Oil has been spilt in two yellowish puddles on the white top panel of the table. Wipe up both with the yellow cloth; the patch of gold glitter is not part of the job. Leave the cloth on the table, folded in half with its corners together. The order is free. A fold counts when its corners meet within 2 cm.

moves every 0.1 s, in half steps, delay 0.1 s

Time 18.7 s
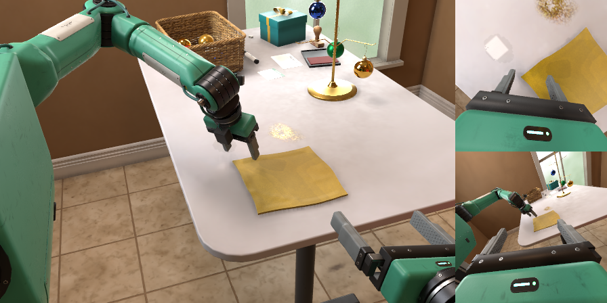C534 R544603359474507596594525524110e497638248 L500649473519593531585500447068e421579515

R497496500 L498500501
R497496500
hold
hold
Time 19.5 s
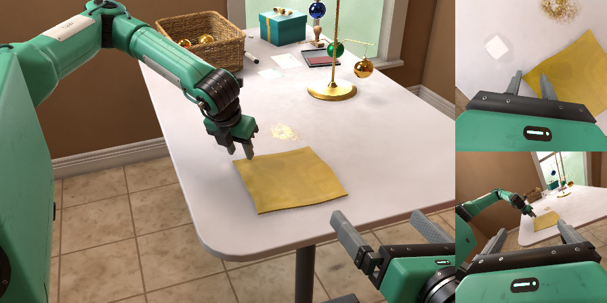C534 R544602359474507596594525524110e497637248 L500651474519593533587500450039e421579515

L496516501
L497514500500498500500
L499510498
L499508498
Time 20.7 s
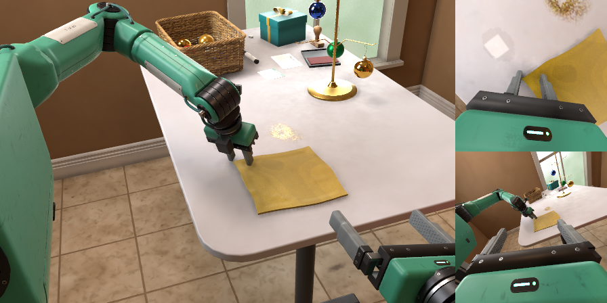C534 R544602359474507596594525524110e497637248 L500655474518592534588500453039e422582514

L506504495500500500490
L508504494501500502490
L511504494501500502490
L511504494500500500490
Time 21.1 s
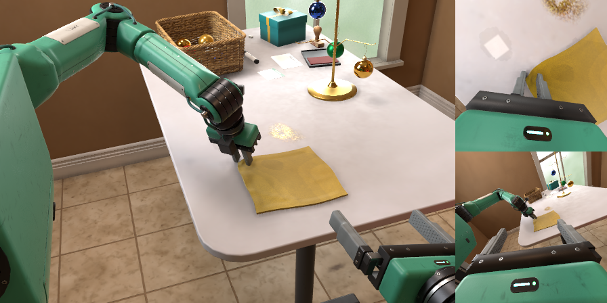C534 R544602359474507596594525524110e497637248 L501655473518592534588500453019e424582514

L510504493500500500491
L506504495500500500494
L503504498498500501495
hold
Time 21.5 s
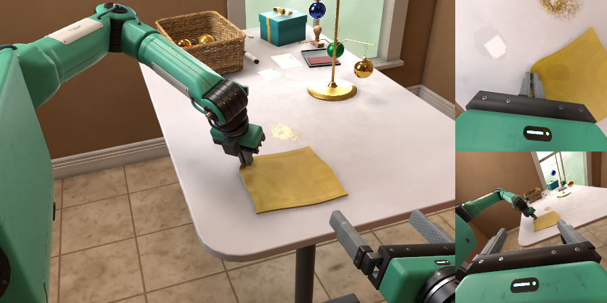C534 R544602359474507596594525524110e497637248 L503655472518592534588500453004e427582513

L500504500500500500500
hold
L497504500
L499494498500506500490
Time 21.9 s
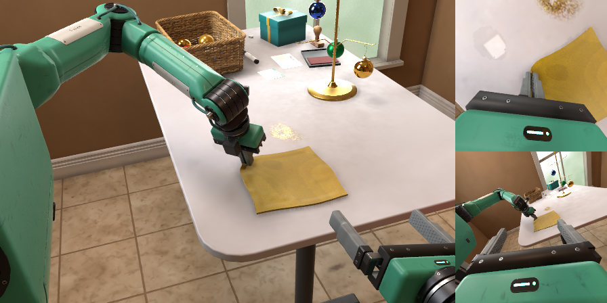C534 R544602359474507596594525524110e497637248 L504655472518592534588500453004e427582513

L501488494500514500500
L501478492500524500500
L500470487500530500500
L502466483499534498500
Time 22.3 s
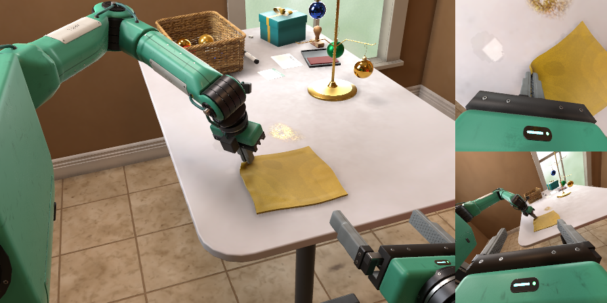C534 R544602359474507596594525524110e497638248 L504652471522592531582501442003e425581514

L504466479499534498500
L506468475500534500500
L506472472500534500500
L507474467500534500500
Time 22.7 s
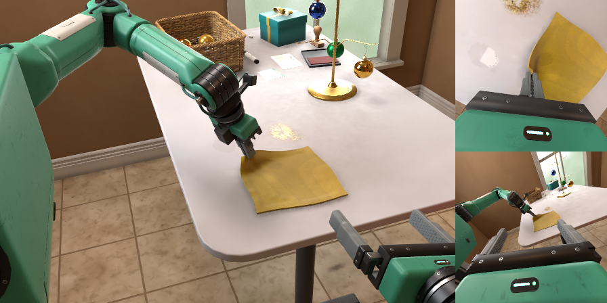C534 R544602359474507596594525524110e497637248 L505645466529592525564500424003e422579514

Re501500502 L506478462500534500500e509486498
L508482461500534500500e513488497
Re502502503 L508486458497532500500e515492496
L507490457497532500500
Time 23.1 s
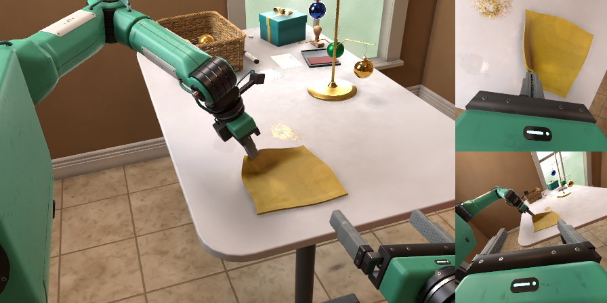C534 R544602359474507596594525524110e497637248 L507641458534592517543500410003e424576514

L507494457500534500500
L507496457500536500500
L507504457500534500500
L507508457499534498500
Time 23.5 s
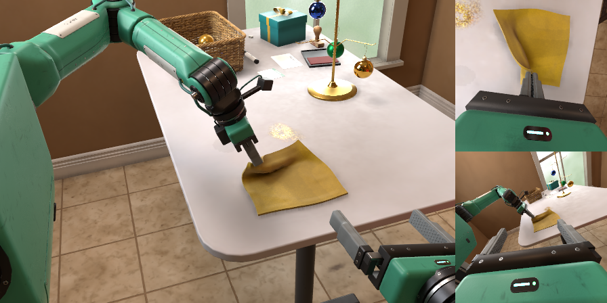C534 R544602359474507596594525524110e497638248 L509640449537593507519500402003e427576513

L507512460499534498500
L505514464499534498500
L504518466500534500500e516504495
L502520470500532500500e516504495
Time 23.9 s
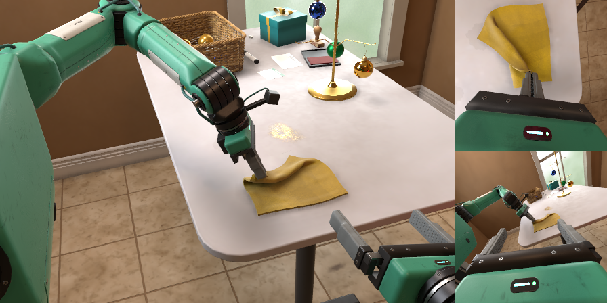C534 R544602359474507596594525524110e497638248 L511643440538592498494500400003e431577512

L502520476500528500500e513506497
L501518482500526500500e510508497
L502518486500524500500e509508498
L500516490499522498500e504506499
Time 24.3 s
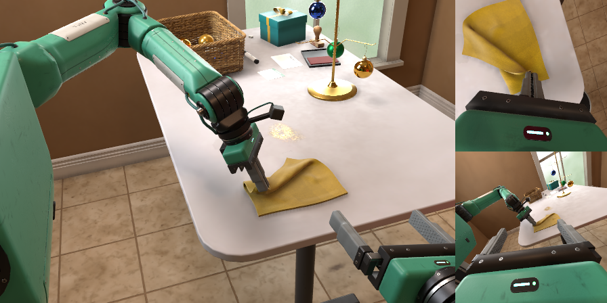C534 R544602359474507596594525524110e497637248 L512648436536593490473500404003e434578511

L498518491499522498500
L498516491500520500500
L498518491500520500500
L498512491500516500513
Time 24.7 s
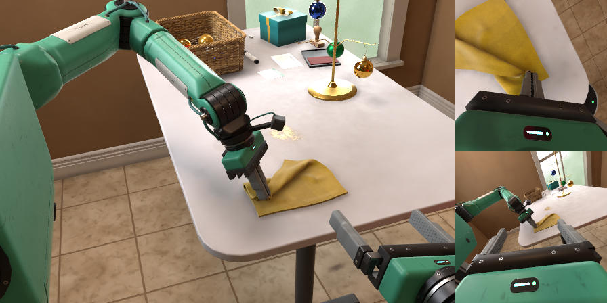C534 R544602359474507596594525524110e497638248 L512652434535592484459500409003e434579510

L498502494
L498494497501502502529
L496490495
L491492489501500504500
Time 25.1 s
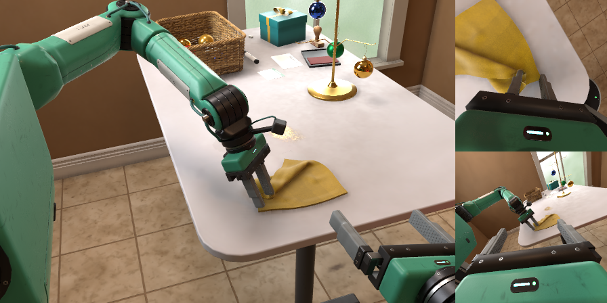C534 R544602359474507596594525524110e497638248 L512653433533593483454500411040e435580510

L484494479503500508500
L478496471506500511500
L476498468506500511500
L477502470506500511500
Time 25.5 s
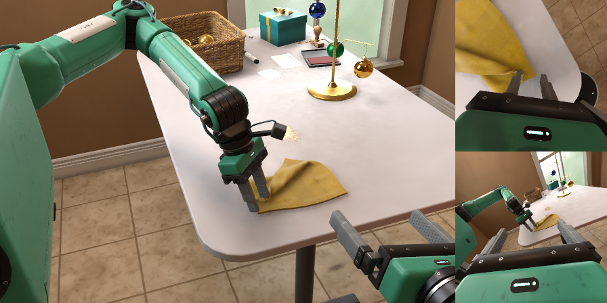C534 R544602359474507596594525524110e497638248 L509652428527595486454500411040e439579508

L476504473506500511500
L479510476505500509500
L485516484504500505500e523500487
L491518492502500503500
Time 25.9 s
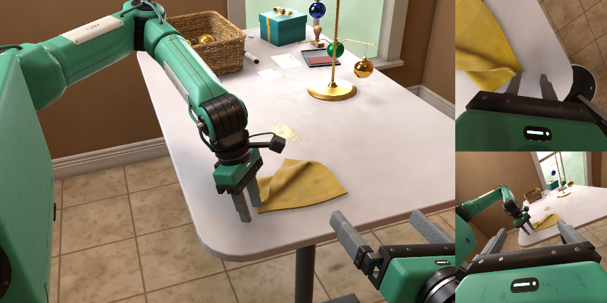C534 R544602359474507596594525524110e497638248 L504654422521597489454500411040e445579505

L496512498
hold
L500496500
L500488500
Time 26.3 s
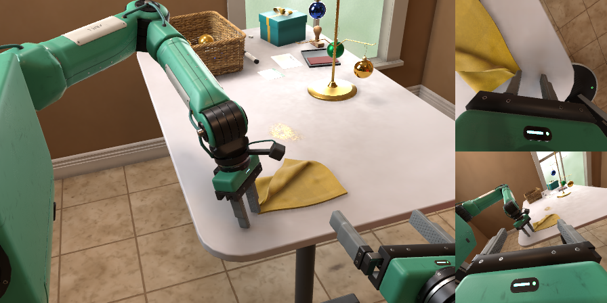C534 R544602359474507596594525524110e497637248 L504656422520598490454500411040e447579504

L498476501499500498500
L503460510498494497503
R497498500 L514446527498484494500
L523450546497474490507
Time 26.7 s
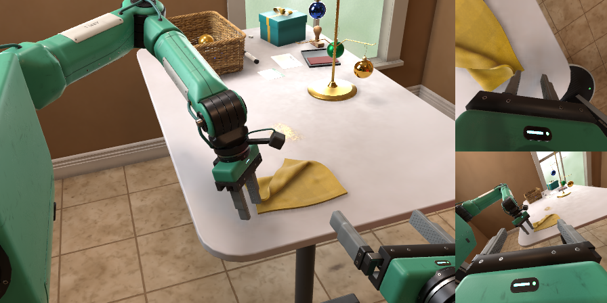C534 R544602359474507596594525524110e497637248 L505650423522597490457500410043e445577505

L529468558497468490500
L535486569499464488507e463496518
L539492574499464488500e465496517
L540494578499464488507
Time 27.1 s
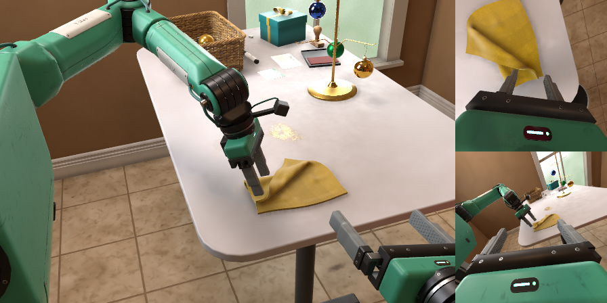C534 R544602359474507596594525524110e497637248 L512644436532595494480501402057e437575509

L538494579499464488500
L537498578500464490500
L532502571500464493500
L531506567501464494504
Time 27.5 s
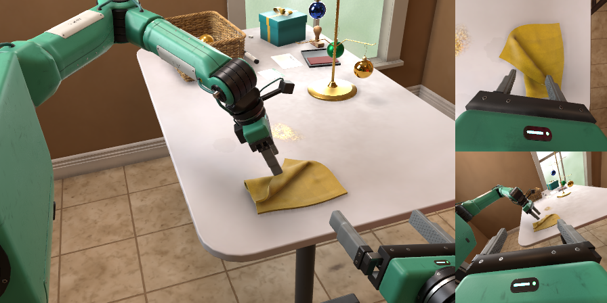C534 R544602359474507596594525524110e497637248 L520643454539592503508500400064e430576512

L530510565502464496500
L526512563502464499500e512504496
L521510554502468499500e514502495
L514506537500478497500e511500494
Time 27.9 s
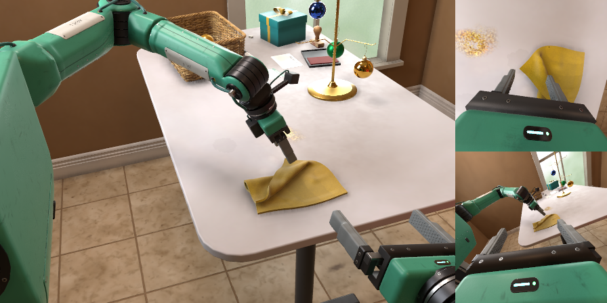C534 R544602359474507596594525524110e497637248 L527646468538591514534500406068e430577512

L505502516502490499500
L501496504502498499503
hold
hold
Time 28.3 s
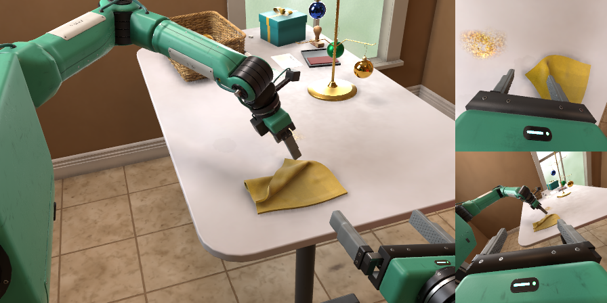C534 R544602359474507596594525524110e497637248 L528646471538591517540500409071e431577512

hold
hold
L505510496500496500468
L509522495500492497500
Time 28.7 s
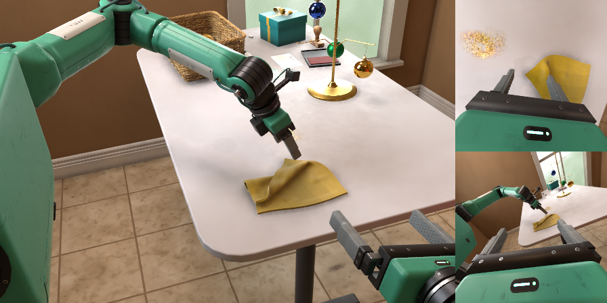C534 R544602359474507596594525524110e497637248 L528646471538591517541500409071e431577512

L509528495500492497500
L506530495500492497500
L505524496
L502518499502498499500
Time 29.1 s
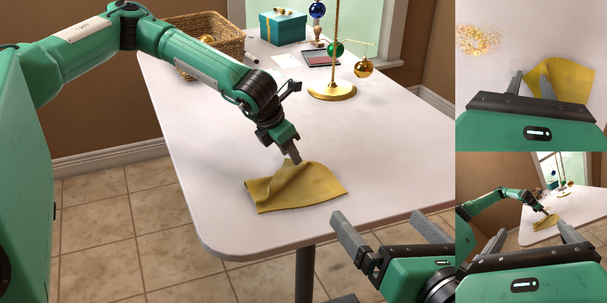C534 R544602359474507596594525524110e497637248 L530653470538590519546500411039e434580510

L498512501
L497508500
L497506500
hold
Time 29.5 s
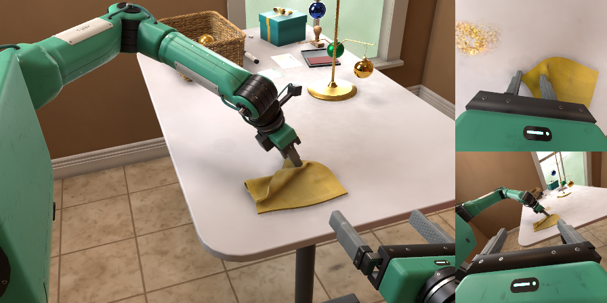C534 R544602359474507596594525524110e497637248 L531655470539590520546500411039e435581510

hold
L499506498501500502490
L501506492501500502490
L504506489501500502490
